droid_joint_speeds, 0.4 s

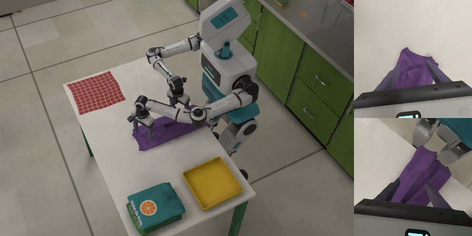R joints 80 16 -82 110 89 -100 67, 323 -17 874, -11 -4 -99, -46 89 1, 90. L joints 85 4 -82 53 78 -92 -106, 591 42 869, 6 2 -100, 45 -89 1, 90. Torso joints 317. Base. Camera 992 1272 2557, -29 -57 -77, -89 45 -1

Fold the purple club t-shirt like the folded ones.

[0.05, 0.14, 0.02, -0.15, -0.11, 0.02, -0.82, 0.40, -0.01, 0.06, 0.05, 0.01, -0.01, -0.08, 0.47, 0.40, 0.000, 0.000, 0.000, 0.000]
